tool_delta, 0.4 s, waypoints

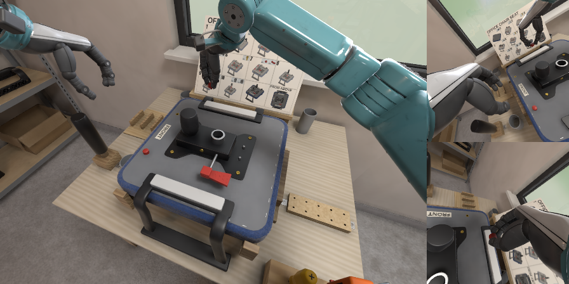R -5 275 473, 0 100 -2, -41 2 91, 10, tips 15 34 124, 24 60 125, 7 59 125. L -255 226 368, 21 98 -6, -26 0 -97, 41, tips 15 -19 124, 23 -74 125, 6 -75 126. Base. Camera 645, 0 75 67, 100 0 0

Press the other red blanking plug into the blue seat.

R515528488499500499490t501505499i500498499m500498499 L500500500500500500500t500500500i500500500m500500500 B500500500
